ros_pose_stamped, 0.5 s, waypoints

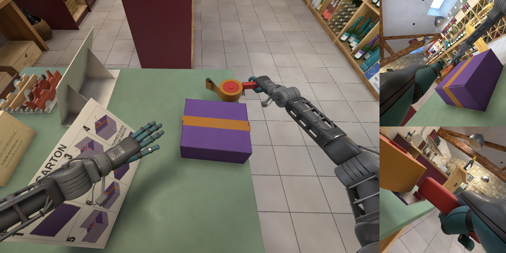R 654 -603 56, 42 -13 -90, 90 -9 43, 0, tips 31 78 87, 20 103 122, 4 48 81, -8 20 67. L 499 8 164, 20 -47 -86, -28 81 -51, 28, tips 56 -104 75, 26 -141 100, 4 -153 102, -18 -145 97. Base. Head -25 58. Camera 222 -29 708, 48 -22 -85, -42 -91 0
right_pose: {position: {x: 0.6539, y: -0.6034, z: 0.0563}, orientation: {x: 0.729, y: 0.647, z: 0.115, w: 0.192}}
right_gripper: {position: 0.0000}
right_thumb: {thumb_x: 0.0314, thumb_y: 0.0783, thumb_z: 0.0874}
right_index: {index_x: 0.0199, index_y: 0.1029, index_z: 0.1220}
right_middle: {middle_x: 0.0035, middle_y: 0.0476, middle_z: 0.0813}
right_ring: {ring_x: -0.0081, ring_y: 0.0199, ring_z: 0.0669}
left_pose: {position: {x: 0.4985, y: 0.0085, z: 0.1642}, orientation: {x: -0.162, y: 0.950, z: -0.260, w: 0.060}}
left_gripper: {position: 0.0283}
left_thumb: {thumb_x: 0.0558, thumb_y: -0.1037, thumb_z: 0.0747}
left_index: {index_x: 0.0262, index_y: -0.1410, index_z: 0.1002}
left_middle: {middle_x: 0.0042, middle_y: -0.1529, middle_z: 0.1020}
left_ring: {ring_x: -0.0181, ring_y: -0.1451, ring_z: 0.0974}
base: {forward: 0.0000, left: 0.0000, turn_left: 0.000}
head: {pan: -0.435, tilt: 1.013}

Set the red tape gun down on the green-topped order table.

right_pose: {position: {x: 0.6491, y: -0.6111, z: -0.0070}, orientation: {x: 0.749, y: 0.630, z: 0.127, w: 0.162}}
right_thumb: {thumb_x: 0.0305, thumb_y: 0.0913, thumb_z: 0.0681}
right_index: {index_x: 0.0200, index_y: 0.1023, index_z: 0.1222}
right_middle: {middle_x: 0.0035, middle_y: 0.0496, middle_z: 0.0778}
right_ring: {ring_x: -0.0079, ring_y: 0.0193, ring_z: 0.0643}
left_pose: {position: {x: 0.4990, y: 0.0083, z: 0.1644}, orientation: {x: -0.162, y: 0.950, z: -0.260, w: 0.060}}
left_gripper: {position: 0.0284}
left_thumb: {thumb_x: 0.0554, thumb_y: -0.1036, thumb_z: 0.0755}
left_index: {index_x: 0.0265, index_y: -0.1439, index_z: 0.0959}
left_middle: {middle_x: 0.0042, middle_y: -0.1530, middle_z: 0.1019}
left_ring: {ring_x: -0.0181, ring_y: -0.1455, ring_z: 0.0969}
